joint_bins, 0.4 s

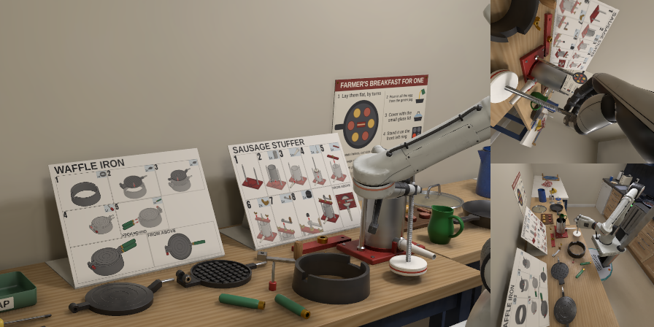R joints -35 -19 142 -111 103 10, 406 -86 237, -9 -96 -26, 100 -9 0, 7, tips 22 51 177, 34 79 179, 9 79 178, -14 57 87, -30 58 78. Torso joints 445. Base. Camera -680 1251 691, 77 -59 -24, -60 -80 4

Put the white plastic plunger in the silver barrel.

142 116 92 125 141 76 0 128 128 128 128 128 128 128 128 128 128 129 125 127 129 125 128 128 128 128
